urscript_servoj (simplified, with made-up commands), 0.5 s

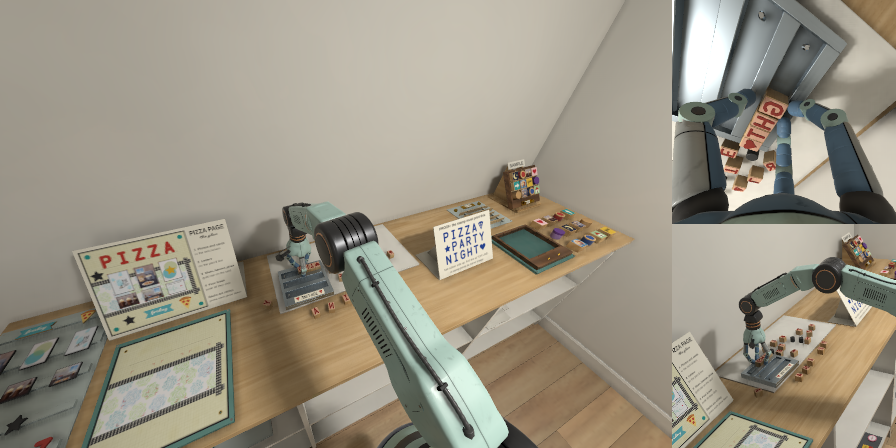R joints -6 61 53 1 60 7, 665 80 47, 1 3 -100, 100 -3 1, 32, tips 0 -44 146, 12 7 147, -12 7 146. Torso joints 311. Base. Camera 49 177 736, 73 -30 -62, -38 -93 0
servoj([-0.1063, 1.0718, 0.9251, 0.0254, 1.0437, 0.1206])
rq_move(198)
set_thumb([0.000, -0.044, 0.146])
set_index([0.012, 0.007, 0.147])
set_middle([-0.012, 0.007, 0.146])
set_torso([0.311])
set_base([0.000, 0.000, 0.0000])

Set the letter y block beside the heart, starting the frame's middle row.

servoj([-0.1227, 1.0151, 0.9858, 0.0258, 1.0406, 0.2998])
rq_move(199)
set_index([0.013, 0.007, 0.147])
set_middle([-0.013, 0.007, 0.146])
